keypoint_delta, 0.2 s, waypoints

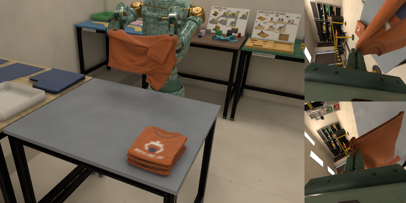R -200 349 1576, -13 40 -91, 18 91 37, 4. L 111 337 1430, -13 39 -91, 17 91 37, 4. Base. Camera 686, 1 45 89, 100 -3 0

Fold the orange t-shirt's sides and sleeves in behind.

R500489500500505503499497499 L500493500500498499501506502 B500500500
